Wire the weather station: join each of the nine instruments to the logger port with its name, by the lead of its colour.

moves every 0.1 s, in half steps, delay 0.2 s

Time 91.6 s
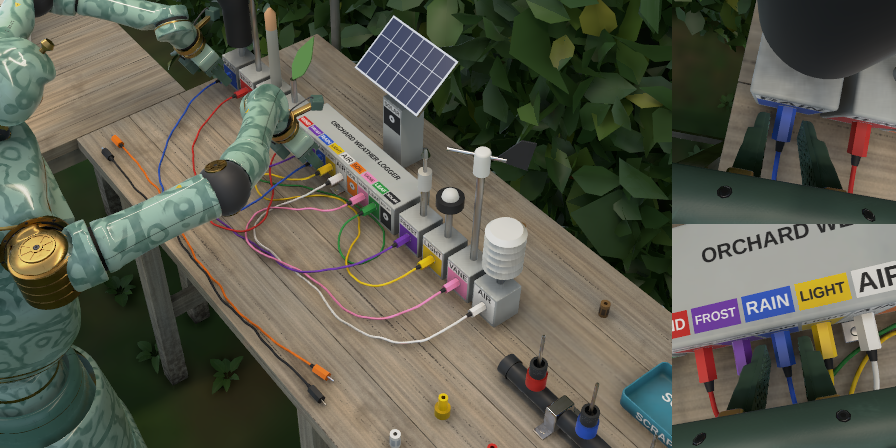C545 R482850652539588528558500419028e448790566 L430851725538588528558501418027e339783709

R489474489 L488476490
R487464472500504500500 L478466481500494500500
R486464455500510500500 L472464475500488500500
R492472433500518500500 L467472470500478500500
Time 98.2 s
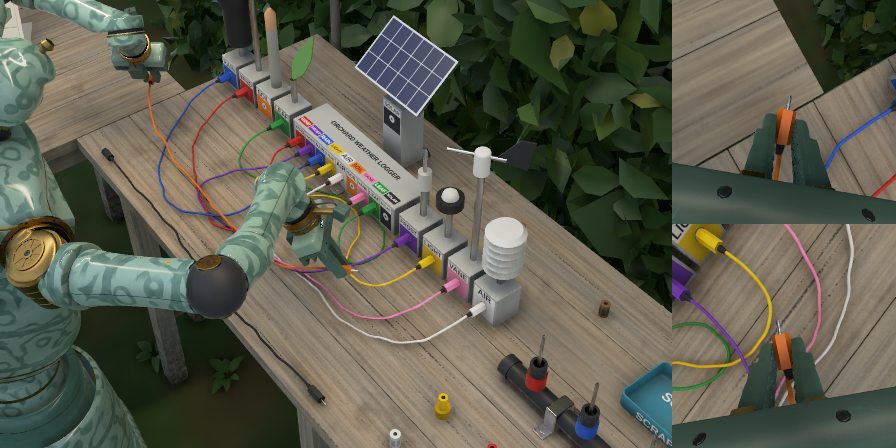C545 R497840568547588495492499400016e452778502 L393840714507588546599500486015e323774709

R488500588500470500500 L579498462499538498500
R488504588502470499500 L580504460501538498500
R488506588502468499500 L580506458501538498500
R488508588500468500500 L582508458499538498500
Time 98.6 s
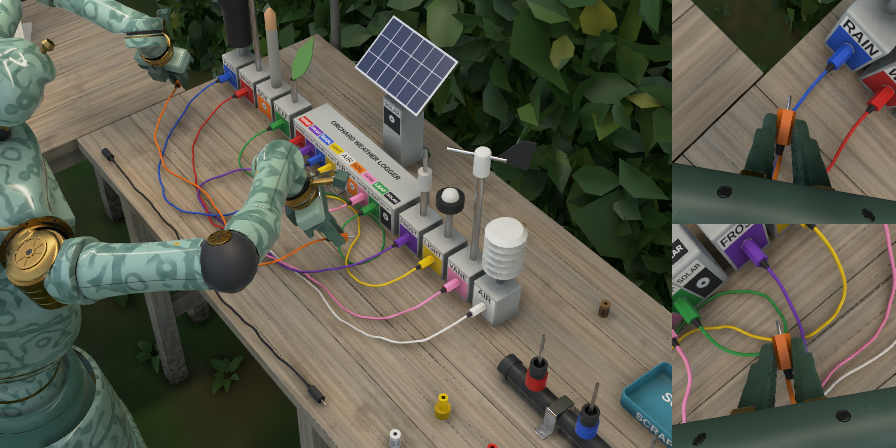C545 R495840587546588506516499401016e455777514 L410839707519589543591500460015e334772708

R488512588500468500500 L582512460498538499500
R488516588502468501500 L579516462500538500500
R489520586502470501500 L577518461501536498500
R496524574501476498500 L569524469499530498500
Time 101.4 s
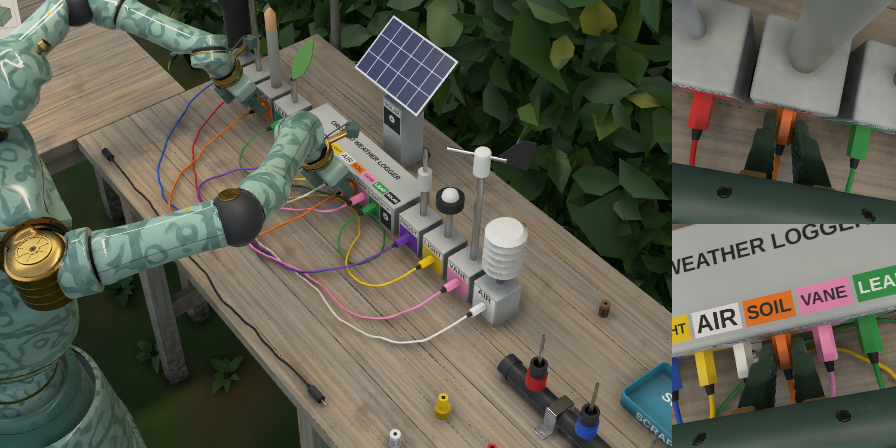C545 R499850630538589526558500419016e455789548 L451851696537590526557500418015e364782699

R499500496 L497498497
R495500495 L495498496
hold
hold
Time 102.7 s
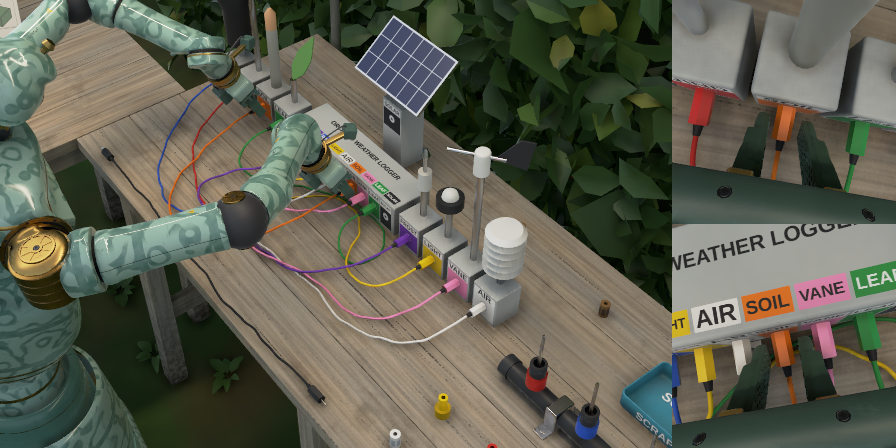C545 R498850629539588528558500419028e456788545 L450850695538589526557500418027e362780700

R484470439500522500500 L456472478502478501500
R486484423499528502500 L448484477502470501500
R490492416499532502500 L444492476502466501500
R492496411500536500500 L444494476502466501500
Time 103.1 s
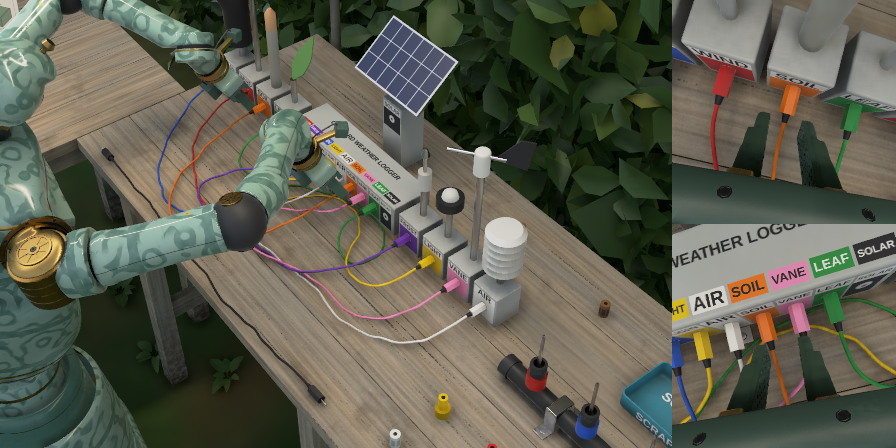C545 R494843620542587524550500414028e457782537 L443843691536588531565500424027e359775700

R490496410500536500500 L442496476502464501500
R490496410498536501500 L443498474502464501500
R490498410498536501500 L443498474502464501500
R490498410500536500500 L442498476502464501500
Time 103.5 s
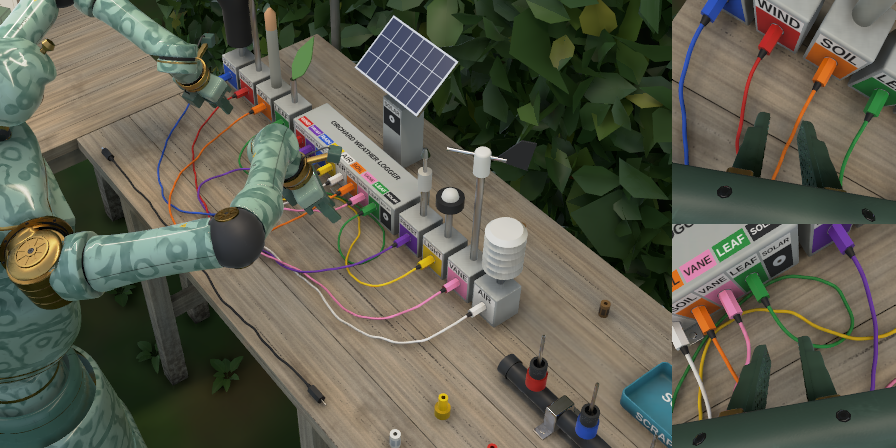C545 R492841602546588514527501404028e456778524 L431842687527588540582501443027e357771700

R488498409500538500500 L442500476502464501500
R488498409500538500500 L443500474502464501500
R489500412498536501500 L443500474502464501500
R490500410498536501500 L443498472502464501500
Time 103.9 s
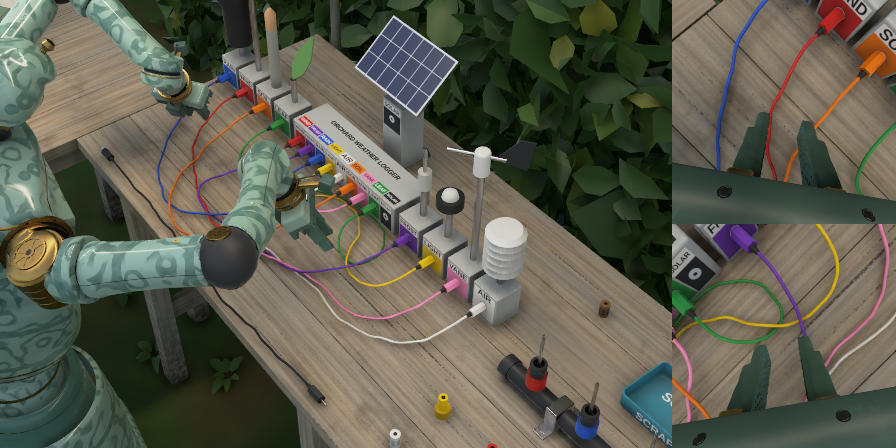C545 R490841582548588501500501400028e454776512 L419841681515587548595501468027e358768698

R488498409500536500500 L441500473501464502500
R488500409500536500500 L441500473501464502500
R487500411498536501500 L441500473502464501500
R487500411498536501500 L443502472502464501500
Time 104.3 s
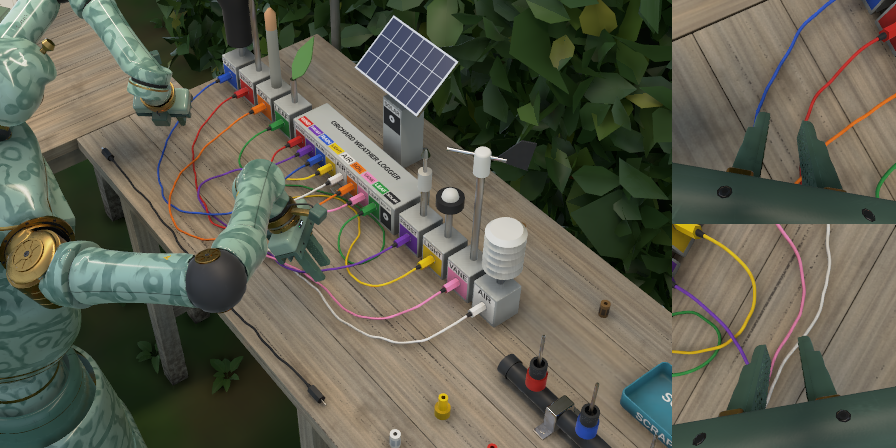C545 R487841563546588488474501403028e451776500 L406841676502586551600501494027e360766697

R486500409500538500500 L443502472502464501500
R486500409500538500500 L442502471502464501500
R485502411498536499500 L442502471502464501500
R487502413498536499500 L443502472502464501500
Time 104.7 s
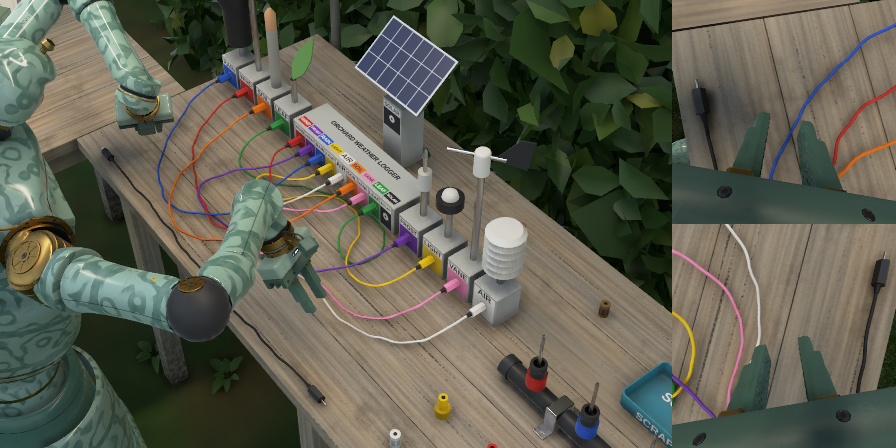C545 R485841544541588477449501414028e445778488 L394842670488585551598501522027e361767696

R488502416499534502500 L445502474502466501500
R488500422499532502500 L449504475502468501500
R489500441498524499500 L462504481502476501500
R492500460498516499500 L477502487499484502500
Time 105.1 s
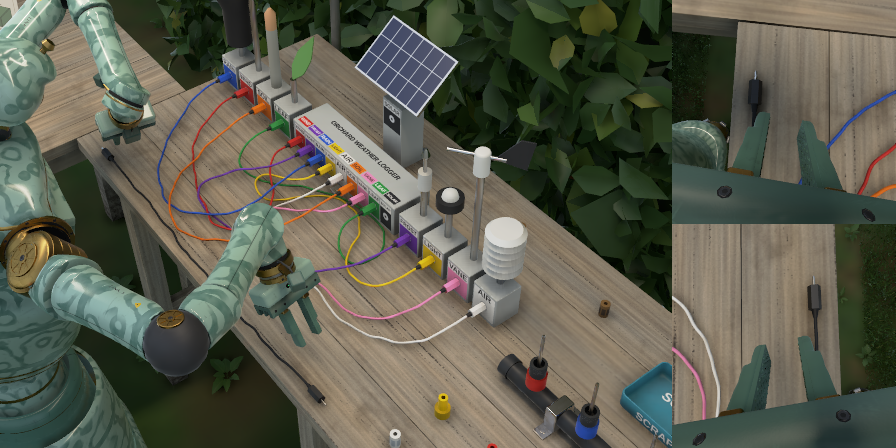C545 R482842525533588467428501430028e438782476 L381842664475584548588500547027e362770697

R497500481 L487500494
R500500494 L494500498500498500500
hold
hold
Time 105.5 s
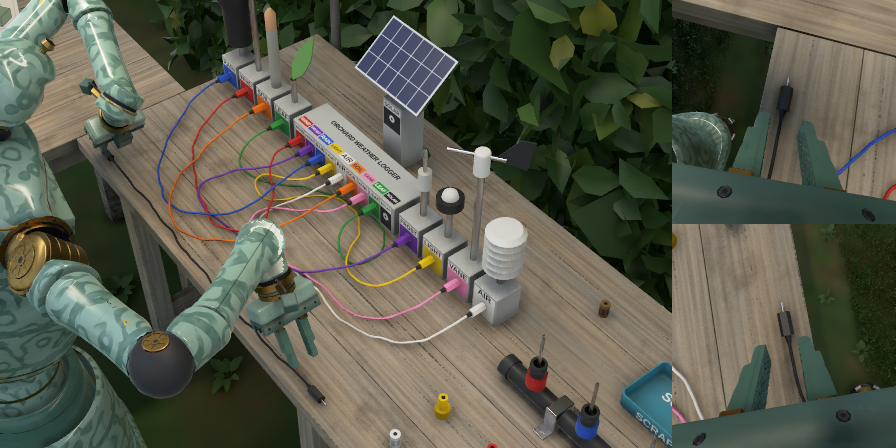C545 R480842516529588463420501440028e434785471 L375843661468584544582500558027e362773698

R504514495500502500500 L496512507
R508530488 L492526514
R512544480 L485540523
R515552477499500502500 L482548526
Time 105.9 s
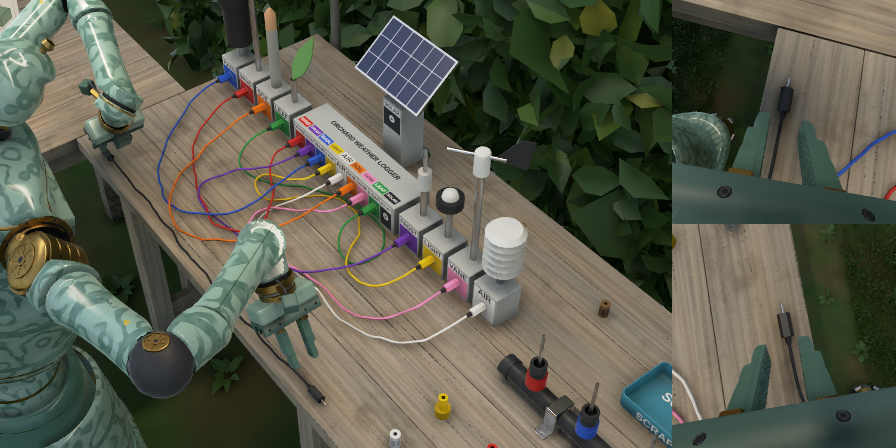C545 R481843515529588462420500440028e434785471 L375844662469584545582500558027e362774698

R513550477 L483544524498500499500
R511540482e495520496 L484536520
R507526490e495520495 L488524513500500500500
R504514493 L494514507
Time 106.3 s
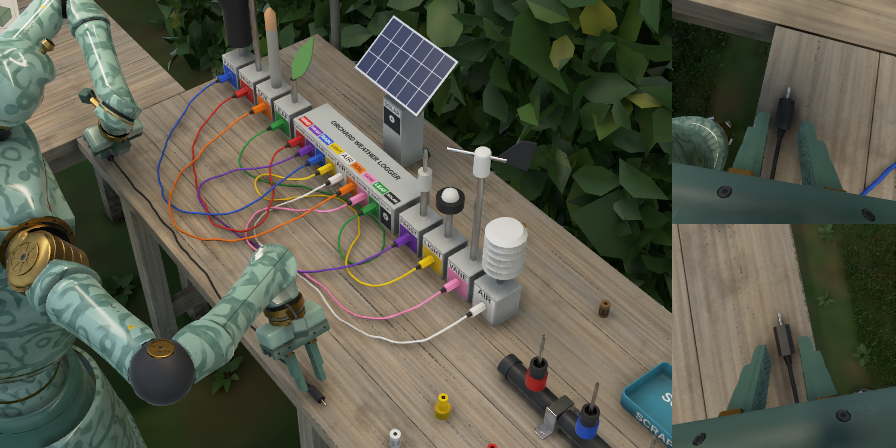C545 R484854511527588462419499441028e433789471 L372854667468584544581500558027e358779702

hold
hold
hold
R498500499500500500473 L498498499500500500473
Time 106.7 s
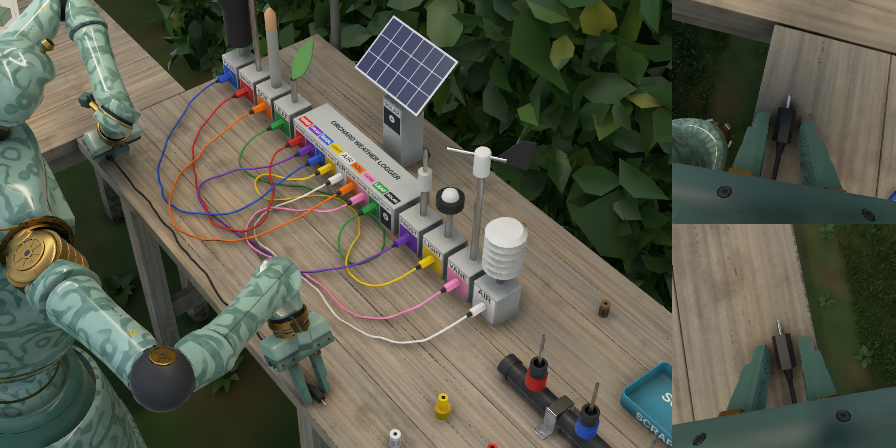C545 R485857509527588462420499441027e433792470 L370857669468584544581500558027e357781703

hold
hold
L500500500
hold
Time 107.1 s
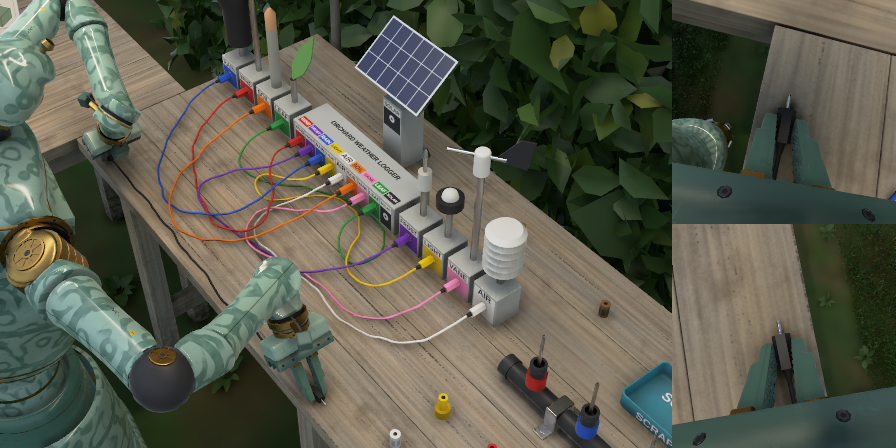C545 R485857509528588462420500441016e433792470 L370857669468584544581500558015e357781703

hold
R500488500 L500488500
R500474500 L500472500
R500448500 L498450499
R498428499 L498430499
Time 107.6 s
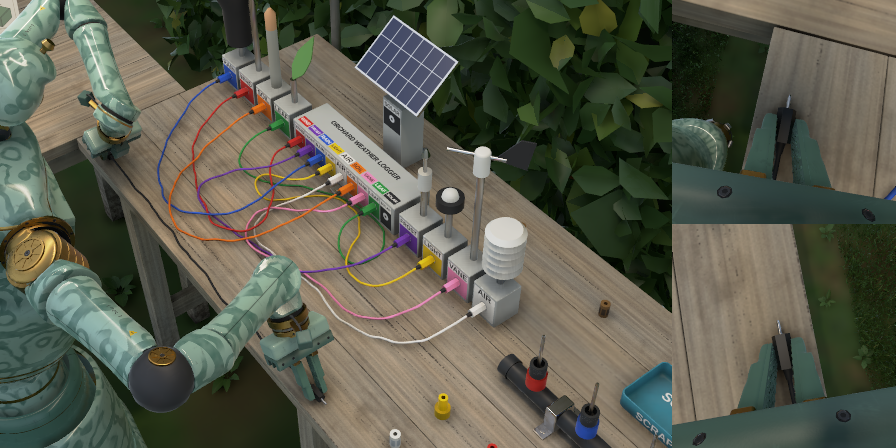C545 R485856509527588462420499441016e433792470 L370856669468584544582500558015e356781703

R500414500 L498416499
R500412500 L500414500
R500430500 L499432502
R501454498 L499454502
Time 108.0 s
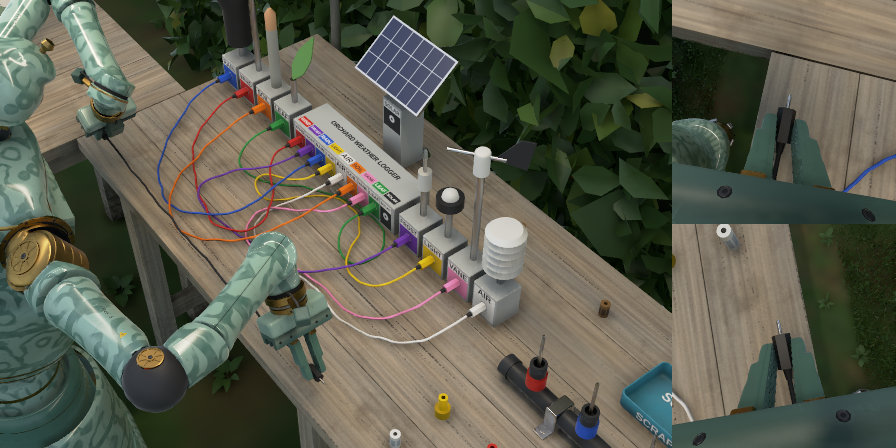C545 R485840509528588462420500440016e431790469 L370840669469584544582500558015e351771703

R500478500 L500476500
R500492500
hold
hold
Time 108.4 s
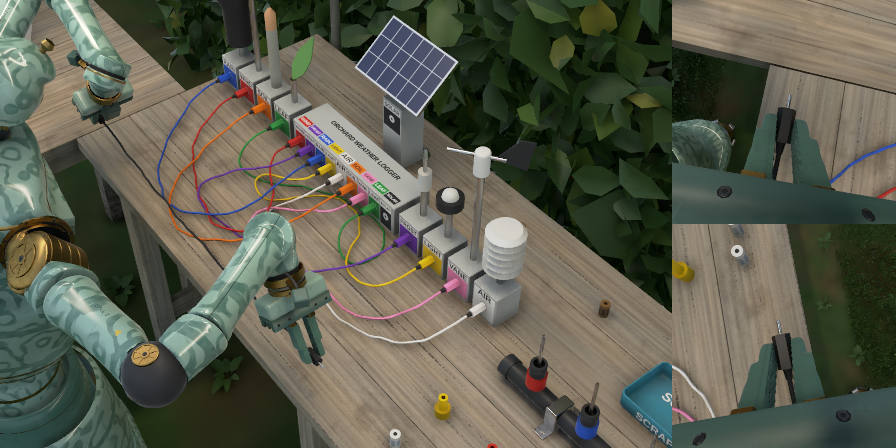C545 R485832509528588462420499441016e431787469 L370832669468584544581500558015e347764701

hold
B501498499
B504489495
B508476488
